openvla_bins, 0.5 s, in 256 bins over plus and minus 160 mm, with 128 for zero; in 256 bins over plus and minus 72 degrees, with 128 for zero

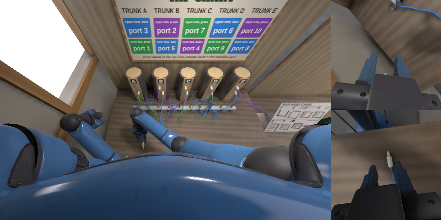R -165 207 785, 4 83 55, -100 6 -3, 37. L -381 45 672, -1 -3 100, 53 85 3, 36. Base. Head 0 62. Camera 1738, 0 -47 -88

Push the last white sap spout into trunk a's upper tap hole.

123 134 138 126 127 126 99 128 128 128 128 128 128 98 128 128 128 128 128
